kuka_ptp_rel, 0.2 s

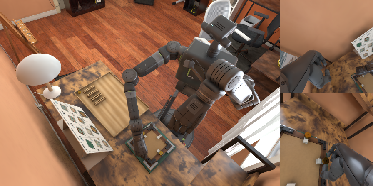R joints 70 27 -89 72 82 -39 -12, 561 -63 54, 0 0 -100, 58 81 0, 17, tips 17 24 107, 17 70 108, 7 43 74, -10 40 66, -21 40 59. L joints 121 -1 -56 33 65 -98 18, 581 35 620, 0 0 -100, -97 25 0, 6, tips 17 -32 106, 18 -62 108, 6 -43 74, -10 -41 66, -22 -39 59. Torso joints 320. Base. Camera 893 35 1145, -53 -27 -81, -56 82 8

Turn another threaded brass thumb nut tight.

R: PTP_REL {A1 -1.25, A2 -3.40, A3 4.77, A4 -8.83, A5 12.60, A6 -8.42, A7 -26.48}
R: GRIP(17.7)
L: PTP_REL {A1 -0.02, A2 0.06, A3 0.01, A4 0.13, A5 0.01, A6 -0.04, A7 0.06}
L: GRIP(5.6)
